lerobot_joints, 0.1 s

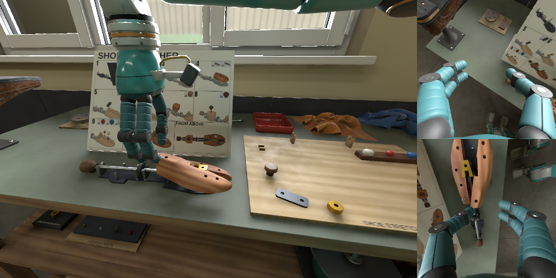R joints 93 23 -68 83 -100 94 91, 454 52 113, -2 -1 -100, -97 22 1, 42, tips 0 -30 146, 12 29 146, -12 29 147. L joints 60 87 -31 126 -117 84 -21, 507 349 260, 60 16 -78, 26 -97 0, 69, tips 0 44 145, 12 -43 147, -12 -43 147. Torso joints 459. Base. Head -7 28. Camera 197 -11 254, 88 -11 -46, -12 -99 0
{"right_j1.pos": 92.7, "right_j2.pos": 22.6, "right_j3.pos": -67.6, "right_j4.pos": 83.5, "right_j5.pos": -99.6, "right_j6.pos": 93.8, "right_j7.pos": 91.4, "right_grip.pos": 34, "right_thumb_x.pos": 0.0, "right_thumb_y.pos": -30.2, "right_thumb_z.pos": 145.9, "right_index_x.pos": 11.5, "right_index_y.pos": 29.2, "right_index_z.pos": 146.2, "right_middle_x.pos": -11.5, "right_middle_y.pos": 29.4, "right_middle_z.pos": 146.8, "left_j1.pos": 59.8, "left_j2.pos": 87.0, "left_j3.pos": -31.0, "left_j4.pos": 125.8, "left_j5.pos": -117.3, "left_j6.pos": 84.2, "left_j7.pos": -20.8, "left_grip.pos": 55, "left_thumb_x.pos": 0.0, "left_thumb_y.pos": 43.9, "left_thumb_z.pos": 145.5, "left_index_x.pos": 11.5, "left_index_y.pos": -42.6, "left_index_z.pos": 146.7, "left_middle_x.pos": -11.5, "left_middle_y.pos": -42.5, "left_middle_z.pos": 146.6, "t1.pos": 459.2, "forward.pos": 0.0, "left.pos": 0.0, "turn_left.pos": 0.0, "pan.pos": -7.0, "tilt.pos": 27.5}

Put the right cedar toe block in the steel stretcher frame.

{"right_j1.pos": 91.5, "right_j2.pos": 25.6, "right_j3.pos": -66.9, "right_j4.pos": 82.0, "right_j5.pos": -97.4, "right_j6.pos": 94.8, "right_j7.pos": 88.3, "right_grip.pos": 33, "right_thumb_x.pos": 0.0, "right_thumb_y.pos": -30.2, "right_thumb_z.pos": 145.9, "right_index_x.pos": 11.5, "right_index_y.pos": 29.0, "right_index_z.pos": 146.2, "right_middle_x.pos": -11.5, "right_middle_y.pos": 29.3, "right_middle_z.pos": 146.8, "left_j1.pos": 59.7, "left_j2.pos": 87.0, "left_j3.pos": -31.0, "left_j4.pos": 125.8, "left_j5.pos": -117.3, "left_j6.pos": 84.2, "left_j7.pos": -20.8, "left_grip.pos": 55, "left_thumb_x.pos": 0.0, "left_thumb_y.pos": 43.9, "left_thumb_z.pos": 145.5, "left_index_x.pos": 11.5, "left_index_y.pos": -42.7, "left_index_z.pos": 146.7, "left_middle_x.pos": -11.5, "left_middle_y.pos": -42.9, "left_middle_z.pos": 146.7, "t1.pos": 459.1, "forward.pos": 0.0, "left.pos": 0.0, "turn_left.pos": 0.0, "pan.pos": -6.9, "tilt.pos": 27.5}
